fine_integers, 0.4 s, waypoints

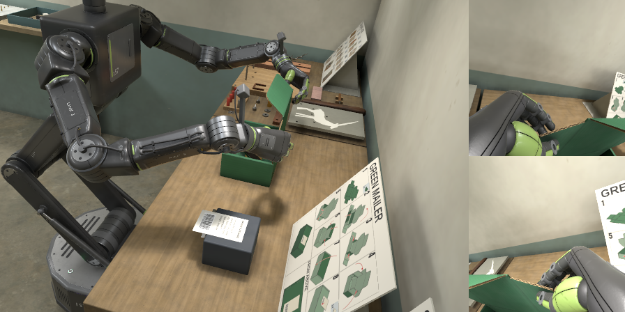R 625 -176 1016, 3 87 -49, 100 -3 0, 2, tips 15 38 125, 21 54 126, 4 57 126, -12 55 122, -27 55 110. L 638 145 1008, -3 -87 -50, -100 2 2, 10, tips 15 -32 125, 21 -59 125, 4 -54 125, -12 -52 122, -28 -58 109. Base. Camera 666 -1060 1507, -14 83 -54, 97 23 10
62541,-17586,101592,-16017,-15506,-9390,246,1503,3845,12493,2126,5439,12624,390,5742,12565,-1238,5452,12190,-2738,5476,10960,63848,14488,100845,15667,-15849,8895,965,1540,-3173,12474,2086,-5876,12513,364,-5399,12545,-1225,-5194,12154,-2775,-5825,10912,0,0,0

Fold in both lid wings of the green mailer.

61092,-17343,101460,-18161,-13816,-10528,0,1611,4922,12143,2031,4613,12392,389,5342,12461,-1255,5068,12136,-2783,4899,10958,62499,14439,100842,17829,-14268,10111,476,1539,-3278,12412,2087,-5260,12538,364,-5108,12540,-1223,-5171,12160,-2774,-5331,10943,15,-2,1
